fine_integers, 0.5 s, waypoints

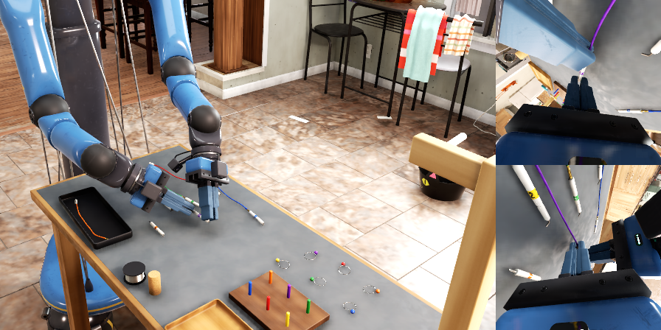R 665 -101 37, 54 66 -53, -4 65 76, 3. L 725 -81 43, 59 -37 -71, -6 86 -50, 6. Camera 1544 -678 719, -67 57 -48, 64 77 3
66491,-10083,3716,2730,23474,11056,297,72495,-8122,4262,-2844,24453,-6323,575

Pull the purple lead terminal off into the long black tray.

64322,-10193,3832,2706,23471,11079,0,72574,-8110,4278,-2856,24428,-6311,0
